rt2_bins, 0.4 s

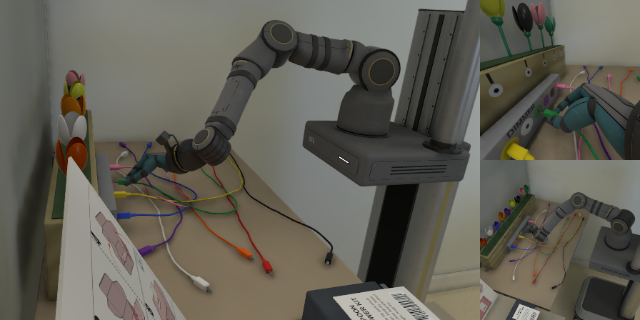R 653 9 36, 76 1 -65, 1 -100 0, 2, tips 16 29 104, 14 48 106, 5 38 52. Base. Camera 740 908 413, -34 -88 -33, -94 33 10

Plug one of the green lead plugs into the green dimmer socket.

0 131 126 129 129 138 143 255 127 130 127 128 127 128 128 128 128 128 128 128
